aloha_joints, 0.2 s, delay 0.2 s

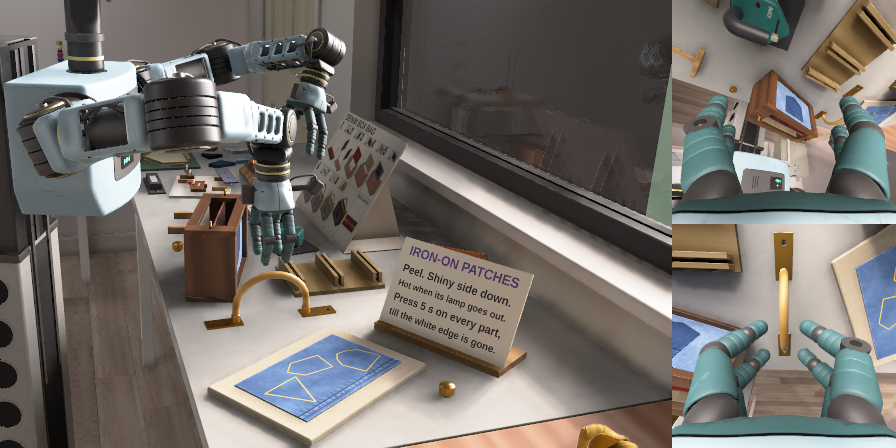R joints 112 41 -111 121 -79 76 -34, 387 -112 129, 0 1 -100, 33 -94 -1, 32, tips 19 -24 131, 19 24 131, -19 24 131, -19 -24 131. L joints 103 61 -89 99 -57 102 1, 412 231 242, -29 -31 -91, 73 -68 0, 112, tips 19 66 131, 19 -66 131, -19 -66 131, -19 66 131. Torso joints 657. Base. Camera 454 -1376 603, 3 95 -32, 100 -2 3
[1.792, 1.068, -1.546, 1.732, -0.988, 1.778, 0.022, 1.00, 0.019, 0.066, 0.131, 0.019, -0.066, 0.131, -0.019, -0.066, 0.131, -0.019, 0.066, 0.131, 1.946, 0.710, -1.939, 2.104, -1.381, 1.322, -0.593, 0.29, 0.019, -0.024, 0.131, 0.019, 0.024, 0.131, -0.019, 0.024, 0.131, -0.019, -0.024, 0.131, 0.657, 0.000, 0.000, 0.000]

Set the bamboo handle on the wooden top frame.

[1.792, 1.068, -1.546, 1.731, -0.988, 1.778, 0.022, 1.00, 0.019, 0.066, 0.131, 0.019, -0.066, 0.131, -0.019, -0.066, 0.131, -0.019, 0.067, 0.131, 1.902, 0.694, -1.979, 2.105, -1.449, 1.279, -0.570, 0.18, 0.019, -0.020, 0.131, 0.019, 0.019, 0.130, -0.019, 0.018, 0.130, -0.019, -0.018, 0.130, 0.657, 0.000, 0.000, 0.000]
